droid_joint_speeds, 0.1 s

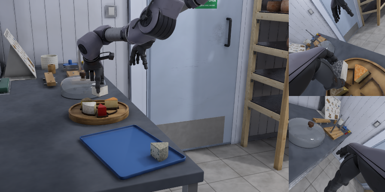R joints 53 -22 8 137 32 -136, 617 82 148, 0 0 -100, 100 0 0, 96, tips 15 -12 123, 26 105 124, 5 106 125, -16 106 122, -40 102 103. L joints 12 18 71 45 -57 -48, 502 358 100, -2 -1 -100, -84 54 1, 47, tips 15 -15 125, 23 -78 125, 5 -77 125, -12 -43 56, -28 -40 51. Torso joints 762. Base. Camera -706 953 466, 79 -54 -29, -56 -83 0

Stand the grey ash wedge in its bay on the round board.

[0.01, 0.00, -0.02, -0.01, -0.01, 0.02, 0.00, 0.000, 0.000, 0.000, 0.000, 0.000, 0.000, 0.000, 0.000, 0.000, 0.000, 0.000, 0.000, 0.000, 0.000, 0.000, -0.03, 0.03, -0.18, 0.34, 0.29, -0.31, 0.66, 0.000, 0.000, 0.000, 0.000, 0.000, 0.000, 0.000, 0.000, 0.000, 0.000, 0.000, 0.000, 0.000, 0.000, 0.000, 0.000, 0.000, 0.000, 0.00]
